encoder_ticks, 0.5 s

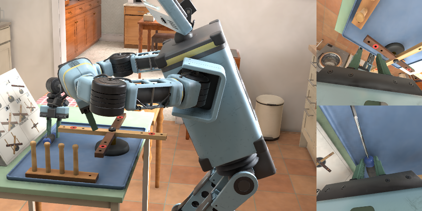R joints 106 9 -95 50 -81 69 -51, 636 -46 28, 1 26 -97, -100 1 0, 27. L joints 125 51 -96 112 116 -91 -95, 403 210 188, -31 -14 -94, 41 -91 1, 42. Torso joints 418. Base. Camera 46 1662 759, 8 -95 -32, -99 -10 4
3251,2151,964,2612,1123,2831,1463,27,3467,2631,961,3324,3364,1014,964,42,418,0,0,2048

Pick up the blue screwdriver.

3316,2235,1019,2774,1167,2875,1497,0,3467,2631,960,3324,3364,1014,964,42,418,0,0,2048
